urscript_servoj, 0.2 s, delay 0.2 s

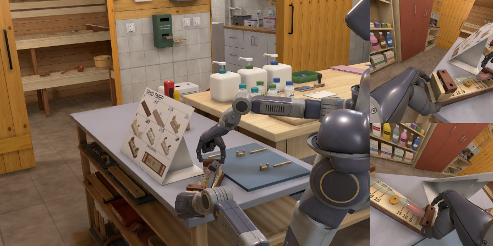R joints 54 75 -81 74 70 -58 5, 619 -303 887, -1 0 -100, 97 24 -1, 42, tips 15 8 124, 15 84 125, 6 44 64, -10 43 56, -22 41 51. L joints 7 23 -42 85 11 -43 69, 564 -77 826, 18 -74 -64, -97 -23 0, 35, tips 16 -12 124, 16 -79 125, 6 -45 63, -11 -43 56, -22 -42 51. Torso joints 526. Base. Camera -52 979 1494, 49 -82 -31, -86 -50 -5
servoj([0.9438, 1.3118, -1.4070, 1.2924, 1.2299, -1.0131, 0.0839]) # right
rq_move(144) # right
set_thumb([0.015, 0.008, 0.124]) # right
set_index([0.015, 0.084, 0.125]) # right
set_middle([0.006, 0.044, 0.064]) # right
set_ring([-0.010, 0.043, 0.056]) # right
set_little([-0.022, 0.041, 0.051]) # right
servoj([0.1266, 0.4091, -0.7399, 1.4881, 0.1901, -0.7581, 1.2002]) # left
rq_move(161) # left
set_thumb([0.016, -0.012, 0.124]) # left
set_index([0.016, -0.079, 0.125]) # left
set_middle([0.006, -0.045, 0.063]) # left
set_ring([-0.011, -0.043, 0.056]) # left
set_little([-0.022, -0.042, 0.051]) # left
set_torso([0.526])
set_base([0.000, 0.000, 0.0000])

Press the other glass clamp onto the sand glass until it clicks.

servoj([0.9448, 1.3422, -1.4122, 1.2976, 1.2556, -1.0195, 0.0929]) # right
rq_move(146) # right
set_thumb([0.016, 0.008, 0.125]) # right
set_index([0.014, 0.085, 0.125]) # right
set_middle([0.006, 0.044, 0.073]) # right
set_ring([-0.010, 0.041, 0.064]) # right
set_little([-0.021, 0.040, 0.057]) # right
servoj([0.1260, 0.4078, -0.7397, 1.4846, 0.1890, -0.7571, 1.2016]) # left
rq_move(202) # left
set_thumb([0.016, -0.032, 0.122]) # left
set_index([0.017, -0.059, 0.122]) # left
set_middle([0.006, -0.046, 0.063]) # left
set_ring([-0.011, -0.044, 0.056]) # left
